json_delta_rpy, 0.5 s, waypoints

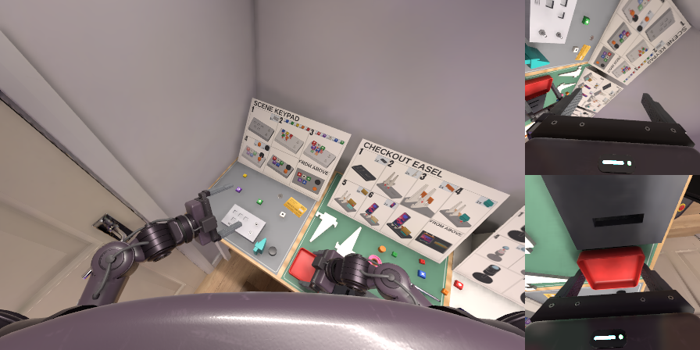R 270 -161 23, 23 36 -91, -84 54 0, 99. L 392 85 242, 60 -73 -33, 64 18 75, 110. Base. Head 0 54. Camera 124 -1 769, 58 0 -81, 0 -100 0

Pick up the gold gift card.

{"right": {"position": {"x": -0.3, "y": -1.2, "z": -1.5}, "rotation": {"roll": -0.1, "pitch": 0.0, "yaw": 0.0}, "grip": 1.00}, "left": {"position": {"x": 0.2, "y": 0.2, "z": -0.1}}, "base": {"forward": -0.1, "left": 0.0, "turn_left": 0.0}}
